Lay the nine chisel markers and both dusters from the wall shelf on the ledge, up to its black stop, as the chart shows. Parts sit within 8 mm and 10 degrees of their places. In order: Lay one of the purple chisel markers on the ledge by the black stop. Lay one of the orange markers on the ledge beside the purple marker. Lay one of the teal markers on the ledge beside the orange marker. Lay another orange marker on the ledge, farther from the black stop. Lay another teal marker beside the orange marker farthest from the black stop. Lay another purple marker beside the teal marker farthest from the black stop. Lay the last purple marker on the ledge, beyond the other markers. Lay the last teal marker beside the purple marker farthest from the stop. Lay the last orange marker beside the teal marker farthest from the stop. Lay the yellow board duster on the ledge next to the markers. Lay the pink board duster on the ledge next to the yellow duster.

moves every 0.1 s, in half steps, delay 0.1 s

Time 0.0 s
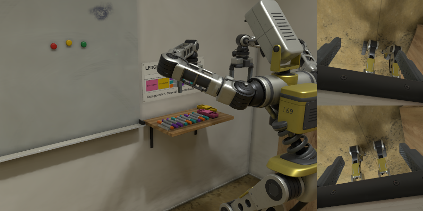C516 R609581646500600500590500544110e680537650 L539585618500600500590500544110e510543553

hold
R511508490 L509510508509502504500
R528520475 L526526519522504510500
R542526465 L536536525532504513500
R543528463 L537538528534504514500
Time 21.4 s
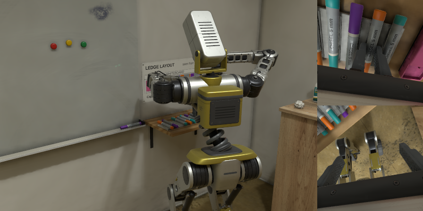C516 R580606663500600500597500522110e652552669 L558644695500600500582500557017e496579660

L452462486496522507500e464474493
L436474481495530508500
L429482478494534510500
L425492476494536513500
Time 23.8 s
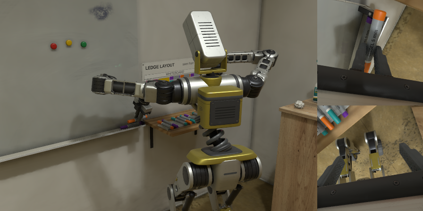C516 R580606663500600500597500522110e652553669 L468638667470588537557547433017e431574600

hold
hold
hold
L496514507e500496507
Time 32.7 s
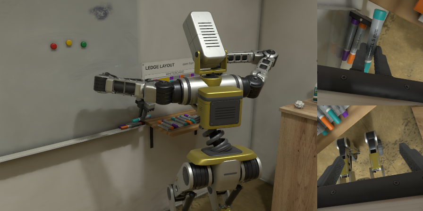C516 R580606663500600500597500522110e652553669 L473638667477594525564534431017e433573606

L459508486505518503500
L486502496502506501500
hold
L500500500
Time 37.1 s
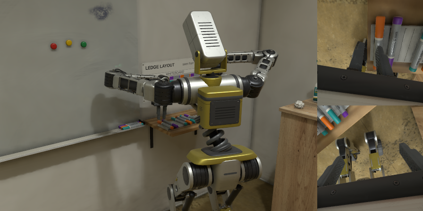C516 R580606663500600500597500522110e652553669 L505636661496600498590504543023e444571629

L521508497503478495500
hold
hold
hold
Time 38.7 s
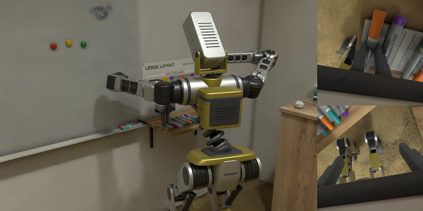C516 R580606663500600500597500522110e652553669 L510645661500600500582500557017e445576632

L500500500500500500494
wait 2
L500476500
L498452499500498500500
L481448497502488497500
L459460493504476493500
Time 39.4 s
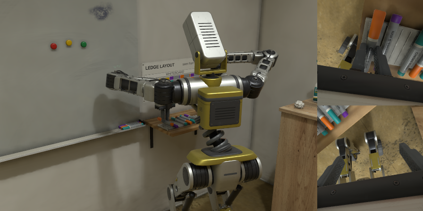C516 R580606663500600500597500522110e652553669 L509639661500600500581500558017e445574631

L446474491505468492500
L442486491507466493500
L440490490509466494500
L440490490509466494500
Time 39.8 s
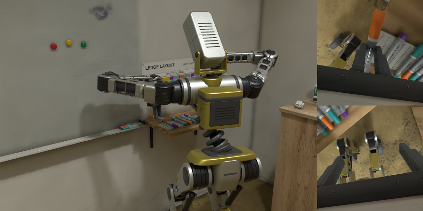C516 R580606663500600500597500522110e652553669 L497634659506600506565492575017e437573616

L440492490509464494500
L440494490510464495500
L440494490510466495500
L440494490510466495500
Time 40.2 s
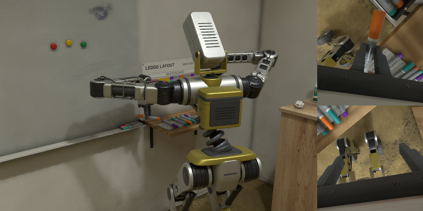C516 R580606663500600500597500522110e652553669 L484632657507598516542483589017e431575598

L440498490511466498500
L440500490511464498500
L440502490511464498500
L440504490510466499500
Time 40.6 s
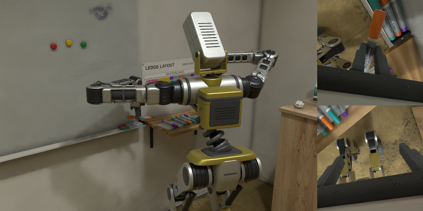C516 R580606663500600500597500522110e652553669 L471631655505597525517474595017e430578581

L440506490512466500500
L440508490512464500500
L440512490512464500500
L440514490511466502500e515512455
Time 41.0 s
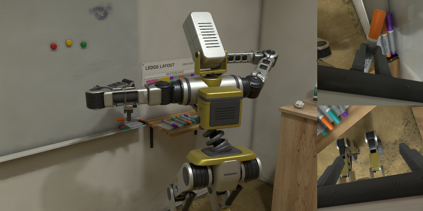C516 R580606662500600500597500522110e652553669 L458633652497594534492466594017e432580568

L440516490512466503500e515514458
L442514491512466503500e514512464
L442514491511464505500
L440516490511464505500
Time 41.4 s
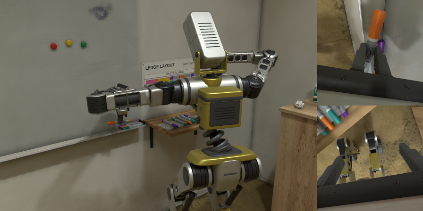C516 R580606663500600500597500522110e652553669 L445636650486591540469458585017e435583559

L440516490510466506500
L444514490508468505500
L466508494505480503500
hold
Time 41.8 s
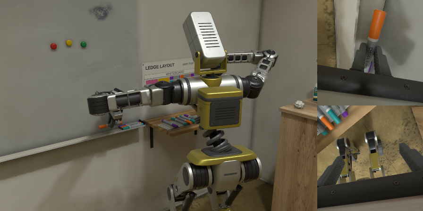C516 R580606663500600500597500522110e652553669 L433639648472587541451451572017e437583555

L498500499
L500500500500500500500
L499502502
L496514507
L492528512
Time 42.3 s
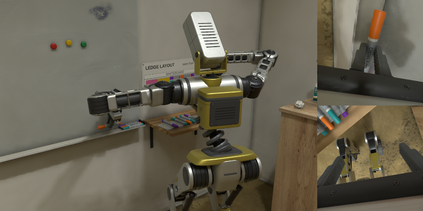C516 R580606662500600500597500522110e652553669 L432640648472587541451450571017e437583555

L493532515
L495526516
L499520513
L501514510
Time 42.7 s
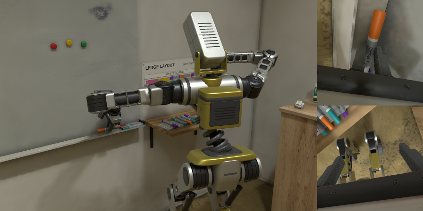C516 R580606663500600500597500522110e652553669 L430646651472587541451450571017e435582559

L501506506
L502502501500500500510
L500500500500500500506
hold
hold
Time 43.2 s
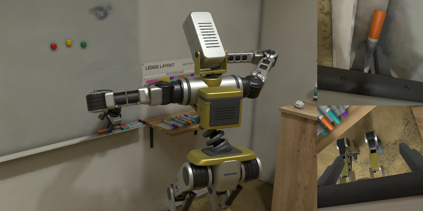C516 R580606663500600500597500522110e652553669 L431648652472587541451450571017e434582561

hold
hold
hold
hold
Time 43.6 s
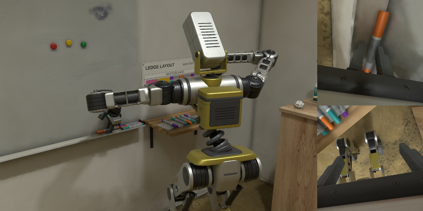C516 R580606663500600500597500522110e652553669 L431647652472587541451450571023e435582561

hold
hold
L508474491
L520450484500502500500
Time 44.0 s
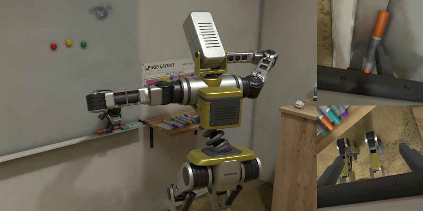C516 R580606663500600500597500522110e652553669 L431647652472587541451450571023e435582561

L544450495497514498500
L568466513493524496500
L583478522491532496500
L586482525489534495500
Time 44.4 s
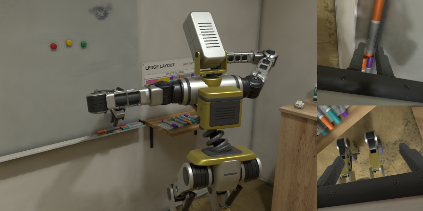C516 R580606662500600500597500522110e652553669 L440638652477588541457453577023e435582559

L587484527489534495500
L586486529489536495500
L587488527488536497500
L587488527488536497500
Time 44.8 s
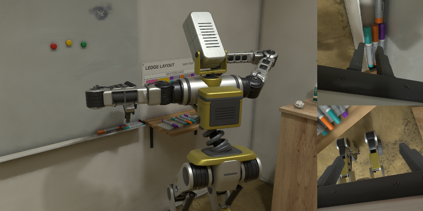C516 R580606663500600500597500522110e652553669 L459634658490592538478461589023e431580572

Re500500500 L589488528489536498500e495478592
L587490527488534500500e504472598
L586492529488534500500
L587498527488534500500
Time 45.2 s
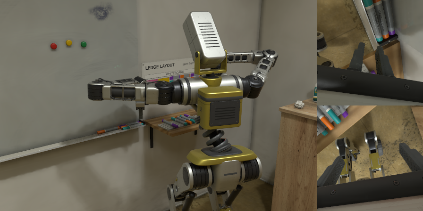C516 R580606663500600500597500522110e652553669 L478632664500595531502469595023e430576592

L587500527489536502500
L587500527489536502500
L587502527489534502500e544482597
L587506527491534503500e552482593
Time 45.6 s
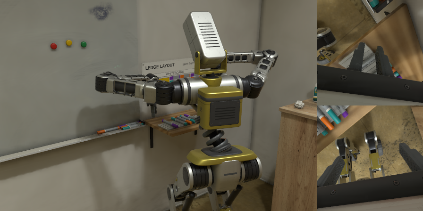C516 R580606663500600500597500522110e652553669 L497632670506598521528478593023e436572615

L587508527491536503500
L587510527490536505500
L586512529491534506500
L587514527491534506500
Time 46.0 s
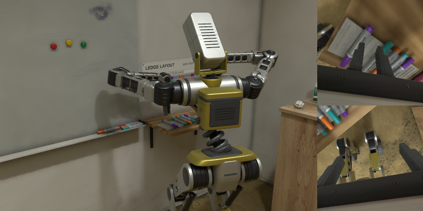C516 R580606662500600500597500522110e652553669 L516633676507599511552487584023e449570635

L585514526491534506500
L585512526493536507500e590502560
L583512527493534507500e591502551
L573512523494528506500
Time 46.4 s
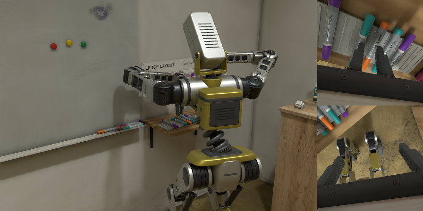C516 R580606663500600500597500522110e652553669 L534636682503600503573496568023e468571651

L543506514498516503500
L514500504
L500500500500502500500
L500500500
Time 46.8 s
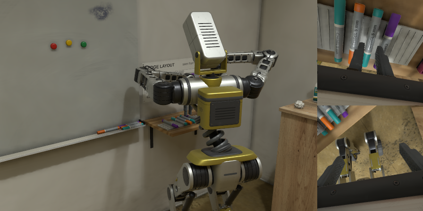C516 R580606663500600500597500522110e652553669 L544638685500600500582500558023e479572656

hold
L500502500
L500518500
L500532500
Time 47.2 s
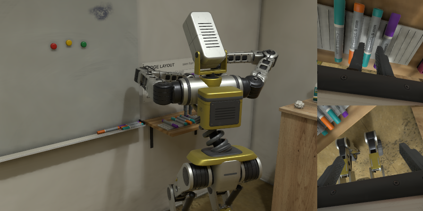C516 R580606662500600500597500522110e652553669 L544638685500600500582500557023e480572656

L500532500
L499524502
L500516500
L500508500
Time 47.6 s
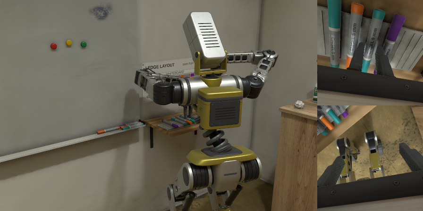C516 R580606663500600500597500522110e652553669 L544644685500600500582500557023e480576657

hold
hold
L500500500502500501489
hold
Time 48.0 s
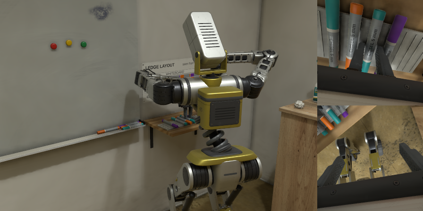C516 R580606663500600500597500522110e652553669 L544645685500600500582500557023e480576657

L500500500
hold
L500500500500500500494
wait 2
L500476500
L494452498500502500500
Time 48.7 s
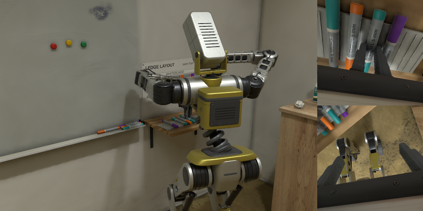C516 R580606663500600500597500522110e652553669 L544645685499600500582500557017e480576657

L470450491499512502500
L446462480494522506500e458472480
L426474474494528510500e448474474
L417484470495534511500e446480470
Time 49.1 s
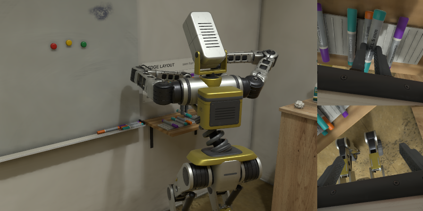C516 R580606663500600500597500522110e652553669 L536635683497600499588503547017e475571654

L413490468495536511500
L413492468495536511500
L413492468496534514500
L412492470497534512500
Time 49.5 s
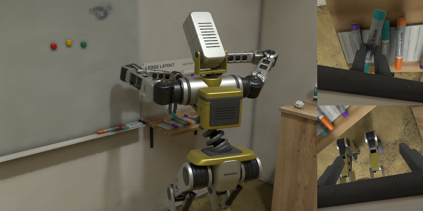C516 R580606663500600500597500522110e652553669 L518633676488599498597512522017e462568646

L412492470499536513500
L413494468499536513500e446490444
L413498468499534513500e449490439
L413500468501534513500
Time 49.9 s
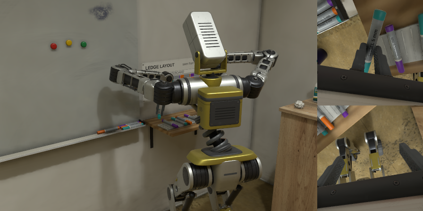C516 R580606663500600500597500522110e652553669 L499631669479598501598521496017e450566635

L413502468501536513500
L413504468501536513500
L412508470502534511500
L412510470504534512500
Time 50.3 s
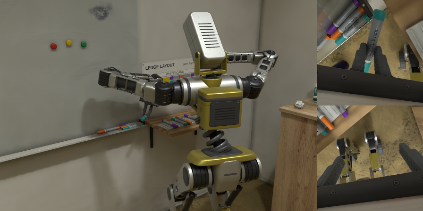C516 R580606663500600500597500522110e652553669 L480632662472595509591530471017e438567618

L413510468504536512500
L413512468505536510500
L413514468507536512500
L413516468507536512500
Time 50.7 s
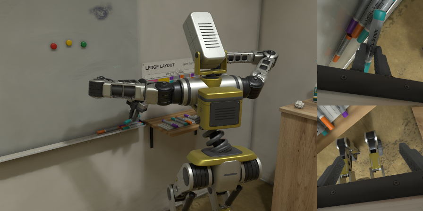C516 R580606663500600500597500522110e652553669 L461635655468592521577538449017e431574593

L413516468508536510500
L413516468509534508500
L419516471509534508500e540538386
L426514474507530507500e541532410
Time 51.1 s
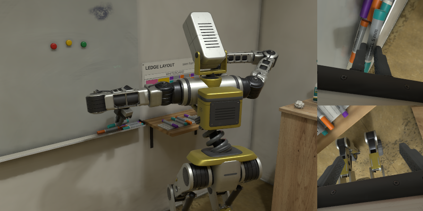C516 R580606662500600500597500522110e652553669 L442638648470588535559547434017e434583564

L456508484504518505500
L485502493
hold
hold
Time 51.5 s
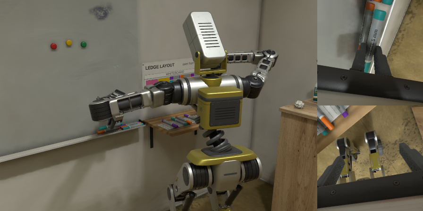C516 R580606663500600500597500522110e652553669 L434640645471587541550550429017e440588551

L497514508
L493526515
L490530515
L494528513
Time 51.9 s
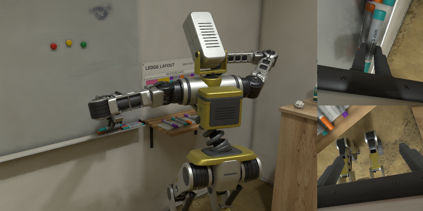C516 R580606663500600500597500522110e652553669 L433643647471587541550550429017e438587553

L496520514
L497512515
L497506512
L497502512
